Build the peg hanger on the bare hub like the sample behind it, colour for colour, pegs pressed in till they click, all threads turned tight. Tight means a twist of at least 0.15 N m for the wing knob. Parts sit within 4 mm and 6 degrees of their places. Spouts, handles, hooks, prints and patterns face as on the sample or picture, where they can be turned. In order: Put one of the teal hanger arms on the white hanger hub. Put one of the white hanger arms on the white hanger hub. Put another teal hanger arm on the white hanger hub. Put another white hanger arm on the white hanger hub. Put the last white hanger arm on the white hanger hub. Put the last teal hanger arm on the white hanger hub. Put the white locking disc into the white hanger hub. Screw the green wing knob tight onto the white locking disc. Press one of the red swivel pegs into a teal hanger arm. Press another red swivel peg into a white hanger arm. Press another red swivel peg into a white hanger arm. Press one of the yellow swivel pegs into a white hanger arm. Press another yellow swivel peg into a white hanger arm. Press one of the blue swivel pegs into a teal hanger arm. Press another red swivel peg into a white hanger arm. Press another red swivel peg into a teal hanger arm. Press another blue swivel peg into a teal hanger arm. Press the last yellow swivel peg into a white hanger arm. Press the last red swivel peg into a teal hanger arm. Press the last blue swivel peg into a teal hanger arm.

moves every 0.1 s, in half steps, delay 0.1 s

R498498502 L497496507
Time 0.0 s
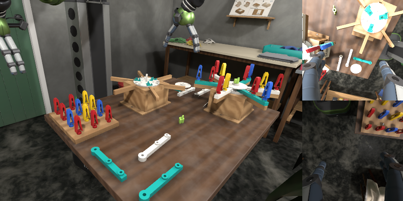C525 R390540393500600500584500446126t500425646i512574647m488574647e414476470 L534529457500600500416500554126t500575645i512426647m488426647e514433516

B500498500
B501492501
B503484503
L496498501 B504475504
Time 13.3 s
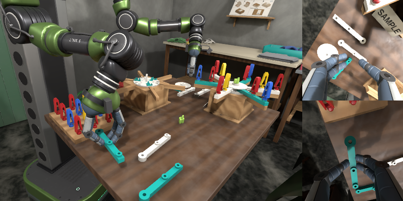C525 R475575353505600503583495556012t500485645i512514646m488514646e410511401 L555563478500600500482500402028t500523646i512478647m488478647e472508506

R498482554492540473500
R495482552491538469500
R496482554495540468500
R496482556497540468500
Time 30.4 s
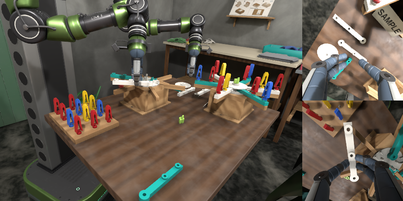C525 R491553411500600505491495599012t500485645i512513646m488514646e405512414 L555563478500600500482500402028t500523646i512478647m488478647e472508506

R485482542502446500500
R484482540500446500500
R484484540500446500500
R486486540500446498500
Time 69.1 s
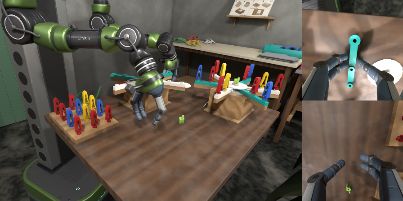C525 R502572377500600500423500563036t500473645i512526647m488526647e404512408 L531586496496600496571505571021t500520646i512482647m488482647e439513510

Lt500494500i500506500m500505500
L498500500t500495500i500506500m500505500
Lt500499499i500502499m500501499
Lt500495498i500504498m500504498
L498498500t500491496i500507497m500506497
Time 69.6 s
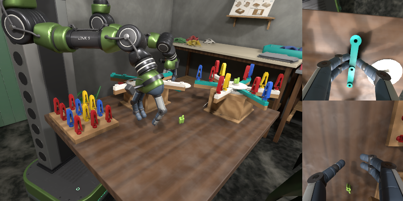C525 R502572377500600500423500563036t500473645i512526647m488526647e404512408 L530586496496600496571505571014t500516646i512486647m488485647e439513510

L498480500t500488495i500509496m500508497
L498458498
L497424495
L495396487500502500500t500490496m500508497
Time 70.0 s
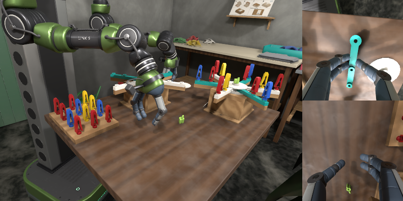C525 R502572377500600500423500563036t500473645i512526647m488526647e404512408 L530583496496600496571505571011t500515645i512487647m488486646e438513510

L489378470500506500500
L483374451500510500500
L473384426500516502500
L465398407500518502500
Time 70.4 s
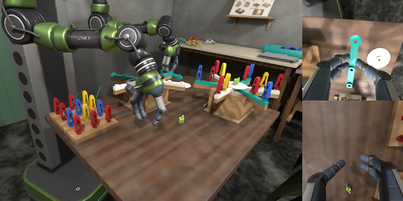C525 R502572377500600500423500563036t500473645i512526647m488526647e404512408 L529565491497600497573505568011t500515645i512487646m488486646e437513511

L459416390500522502500
L457434380500524500500
L453450371498526500500
L452462367498528500500
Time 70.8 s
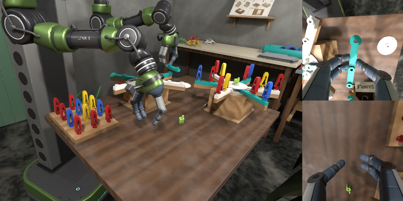C525 R502572377500600500423500563036t500473645i512526647m488526647e404512408 L523552474496600498580504559011t500515645i512487646m488486646e439513510

L451472363498528500500
L451478363498528502500
L451484361498528502500
L449486362498528502500
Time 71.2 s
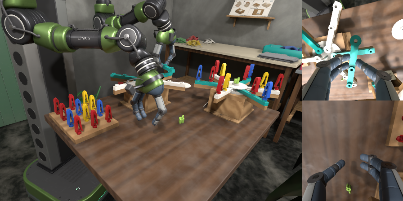C525 R502572377500600500423500563036t500473645i512526647m488526647e404512408 L516548453496600498588505547011t500515645i512487646m488486646e444513506

L449490362498528500500
L450498366498528500500
L454520377498526500500
L462542394498522500500
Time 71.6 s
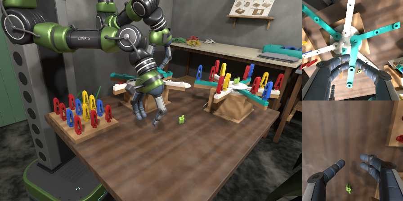C525 R502572377500600500423500563036t500473645i512526647m488526647e404512408 L509547432495600499594505533011t500515645i512487646m488486646e449512498

L474552428
L483552459498508500500
L490536484
hold
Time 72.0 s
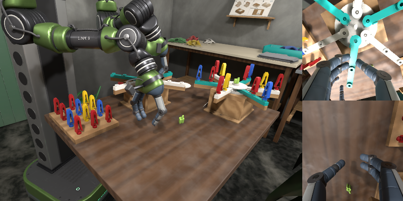C525 R502572376500600500423500563036t500473645i512526647m488526647e404512408 L505555420495600499597505526011t500515645i512487646m488486646e450511492

hold
hold
hold
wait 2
L500498502
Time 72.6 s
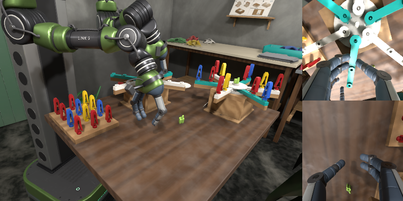C525 R502572377500600500423500563036t500473645i512526647m488526647e404512408 L505556420495600499597505525011t500515645i512487646m488486646e450511492

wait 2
L498504502500498500500
L499508504500496500500
L499514504
L498516502
L498518502
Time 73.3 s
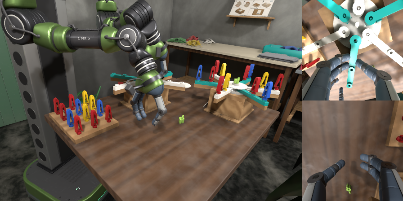C525 R502572377500600500423500563036t500473645i512526647m488526647e404512408 L505557420495600499596506526011t500515645i512487646m488486646e450511492

L498518502
L498514502
hold
L498502500
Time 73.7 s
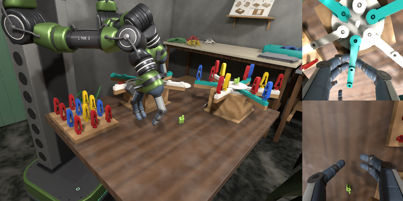C525 R502572377500600500423500563036t500473645i512526647m488526647e404512408 L505560420495600499596506527011t500515645i512487646m488486646e450511492

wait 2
L498500500t500495499i500505499m500504499
L498498500t500499500i500500501m500500501
Lt500501500i500498500m500498500
Lt500503500i500497500m500497500
Lt500504499i500496499m500496499
L498498502t500506500i500494500m500494500
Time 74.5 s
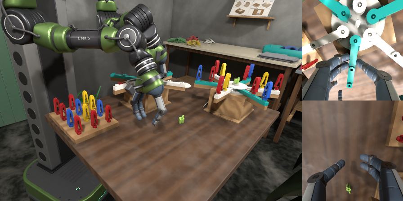C525 R502572377500600500423500563036t500473645i512526647m488526647e404512408 L505560420495600499596506527015t500517645i512485647m488484647e450511492

L498488502
L498478502i500496500
L498478502
L498484500
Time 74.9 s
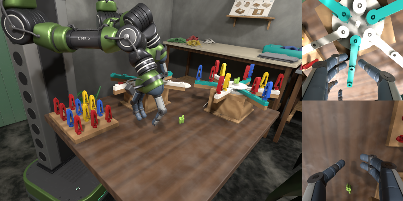C525 R502572377500600500423500563036t500473645i512526647m488526647e404512408 L505559420495600499596506527026t500522645i512479647m488479646e450511492

Lt500501500
hold
hold
hold
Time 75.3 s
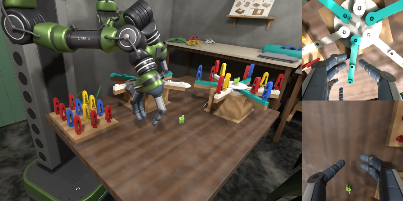C525 R502572377500600500423500563036t500473645i512526647m488526647e404512408 L504557420495600499596506527028t500523645i512478647m488478647e450511492

Lt500503501i500497501m500497501
Lt500515504i500485504m500485504
Lt500533504i500468504m500468504
Lt500544500i500460500m500460500
Lt500535497i500463496m500463496
Lt500521495
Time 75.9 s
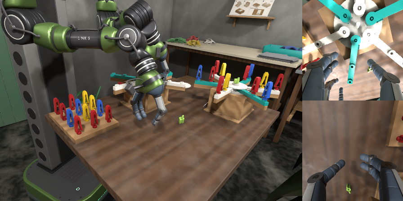C525 R502572377500600500423500563036t500473645i512526647m488526647e404512408 L504557420495600499596506527087t500554650i512450651m488450651e450511492

Lt500509497m500488497
hold
hold
L501482506t500491500i500508500m500508500
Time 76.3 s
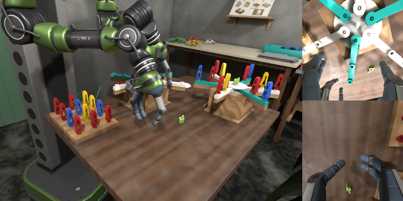C525 R502572377500600500423500563036t500473645i512526647m488526647e404512408 L505557420495600499596506527126t500575645i512427647m488426647e450511492

L505464513t500488500i500511500m500512500
L518450535t500489500i500511500m500511500
L531448559t500489499i500510499m500510499
L545460584500502500500t500489500i500510500m500511500
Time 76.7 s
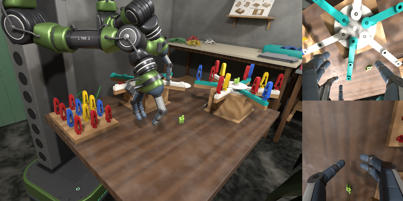C525 R502572377500600500423500563036t500473645i512526647m488526647e404512408 L506552423495600498596506527107t500563646i512439647m488439647e450511492

L553476601t500489500i500511500m500511500
L560492612500502498500t500488500i500511500m500512500
L562502615500502498500t500488496i500511497m500511496
L563508617500502498500t500488491i500511492m500511491
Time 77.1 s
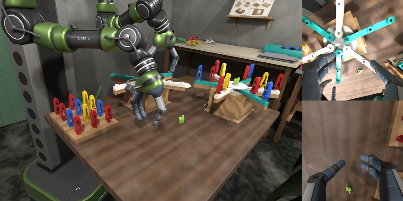C525 R502572377500600500423500563036t500473645i512526647m488526647e404512408 L515549438495600498596506526079t500548645i512452647m488453647e449512499

L563512619502502498500t500487485i500513487m500513485
L563514619502504498500t500488488i500512487m500512488
L563514619t500490492i500510491m500510492
L563516617t500499500i500500499m500500499
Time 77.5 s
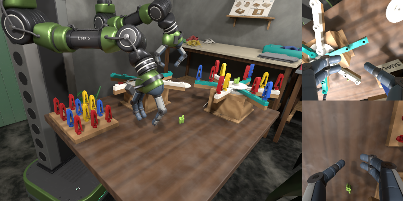C525 R502572377500600500423500563036t500473645i512526647m488526647e404512408 L525551456495600498597505524046t500532631i512469633m488469632e445513505

L563516617502502498500t500500499i500500499m500500499
L561520618t500498499i500502499m500502500
L561524618502502498500t500494497i500505497m500505498
L560532616t500498500i500503500m500502500
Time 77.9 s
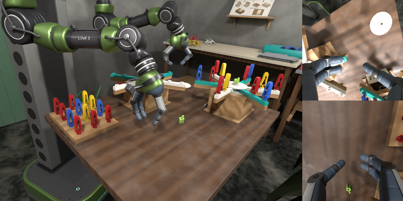C525 R502572377500600500423500563036t500473645i512526647m488526647e404512408 L535553474495600498597505523041t500529630i512471631m488471631e444513508

L560540612500502498500i500501500
L558550606
L555562600502502498500
L549574592502502498500
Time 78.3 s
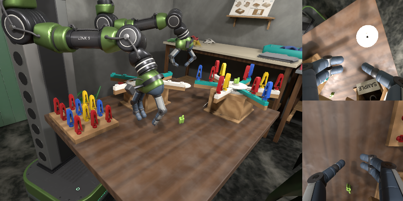C525 R502572377500600500423500563036t500473645i512526647m488526647e404512408 L544560491495600498597505522038t500528630i512473631m488473631e446513508

L542586581
L530596563502502498500
L523598546
L512584528
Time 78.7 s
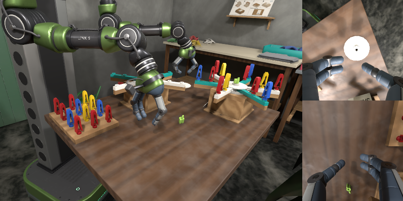C525 R502572377500600500423500563036t500473645i512526647m488526647e404512408 L551574503496600499598504521038t500528630i512473631m488473631e450513508

L505566515
L502540508
hold
hold
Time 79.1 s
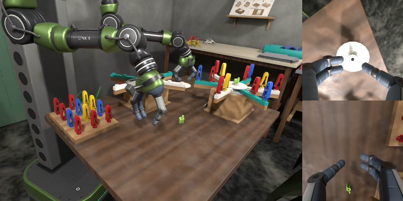C525 R502572377500600500423500563036t500473645i512526647m488526647e404512408 L552584506496600499598504521038t500528630i512473631m488473631e452513509

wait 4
L498498498
hold
hold
L498512498
L498526498
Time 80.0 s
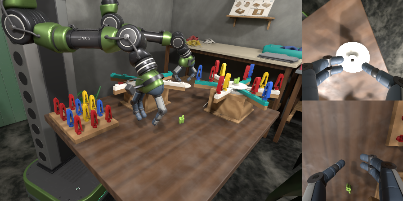C525 R502572377500600500423500563036t500473645i512526647m488526647e404512408 L552584506496600499598504521038t500528630i512473631m488473631e452513509

L498534498
L498532500
L498520500
hold
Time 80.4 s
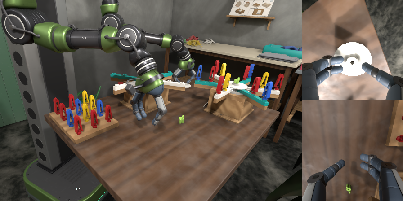C525 R502572377500600500423500563036t500473645i512526647m488526647e404512408 L552589506496600499598504521038t500528630i512473631m488473631e453513508

hold
L496504501t500501500
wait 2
Lt500497501i500504500m500504500
Lt500496501i500505500m500505500
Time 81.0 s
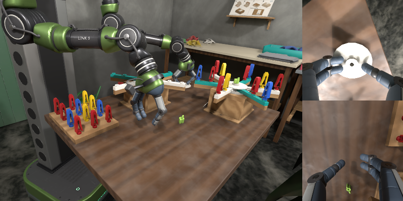C525 R502572377500600500423500563036t500473645i512526647m488526647e404512408 L553590506497600499598503521037t500527629i512473631m488473631e453512508

Lt500496501i500505500m500505500
Lt500495500i500505500m500505500
Lt500495500i500505500m500505500
Li500499500m500502500
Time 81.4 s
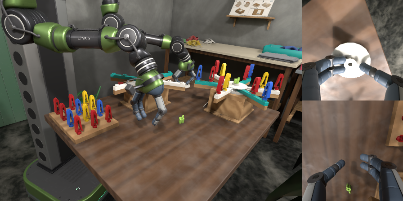C525 R502572377500600500423500563036t500473645i512526647m488526647e404512408 L553590506497600499598503521028t500523629i512478631m488478631e453512508

Lt500496501i500499500m500499500
Lt500496501
Lt500496501
Lt500501500i500502499m500503499
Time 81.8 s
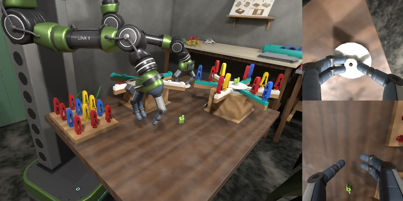C525 R502572377500600500423500563036t500473645i512526647m488526647e404512408 L553590506497600499598503521021t500517629i512478631m488479631e453512508

Lt500500499i500504499m500505498
hold
Lt500498499
L498498500
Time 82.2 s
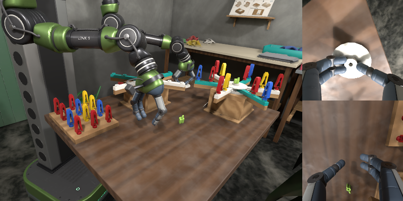C525 R502572377500600500423500563036t500473645i512526647m488526647e404512408 L552590506497600499598503521020t500516628i512479630m488480630e453512508

L498494500
L498486500
L498478500
L498466498
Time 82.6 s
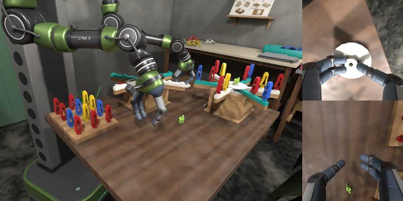C525 R502572377500600500423500563036t500473645i512526647m488526647e404512408 L552589506496600499598504521019t500516628i512480631m488481630e453513508

L495454497
L490432492
L484412481500498500500
L469396464500496500500
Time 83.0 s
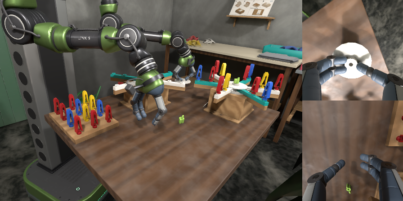C525 R502572377500600500423500563036t500473645i512526647m488526647e404512408 L552582505497600499598503521019t500516628i512480631m488481630e451513509

L455392446500494500500
L439400427500492500500
L428412414498490500500
L419428403498488502500
